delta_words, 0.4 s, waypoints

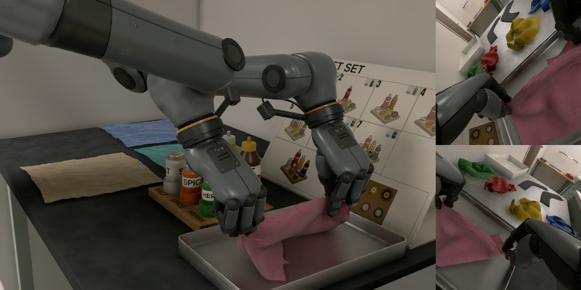R 31 315 652, 1 97 24, 62 18 -76, 0, tips 13 45 120, 24 52 123, 6 45 63, -14 43 56. L 193 325 758, 2 98 19, -52 -16 84, 0, tips 10 -43 123, 24 -48 124, 6 -45 63, -14 -43 56. Base. Camera 390, 0 28 96, 100 -1 0

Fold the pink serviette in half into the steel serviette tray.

R near 1 tipaway 0 open 1t507517492i499482491m500500500r500500500 L right 1 near 1 tipaway 0t509481493i498519490m500500500r500500500
